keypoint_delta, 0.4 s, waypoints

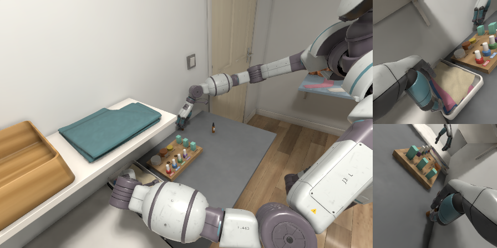R -88 702 1015, -24 96 12, -60 -5 -80, 10, tips 22 43 153, 30 73 155, 5 74 155. L -294 660 473, -10 98 18, 50 20 -84, 74, tips 21 -10 153, 30 -105 155, 5 -105 154. Base. Camera 755, -5 57 82, 100 9 0

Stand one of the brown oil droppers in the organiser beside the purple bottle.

R503440488494500492505501507t500506498i499496499m500496499 L500499500503502496498500504t500500500i500500500m500500500 B500500500
